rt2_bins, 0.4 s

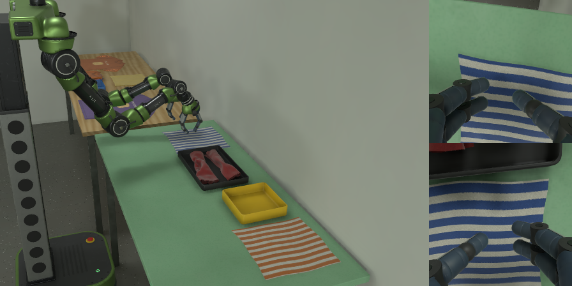R 670 -69 100, 0 0 -100, -100 0 0, 26, tips 0 -22 146, 12 21 146, -12 21 146. L 663 133 94, -1 0 -100, 100 3 -1, 26, tips 0 22 145, 12 -21 147, -12 -21 147. Base. Camera -16 -2047 1014, 35 84 -43, 93 -37 3

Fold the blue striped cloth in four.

0 151 118 105 129 127 124 201 128 128 128 128 128 128 128 128 128 159 115 106 128 128 123 203 128 128 128 128 128 128 128 128 128 128 128 128
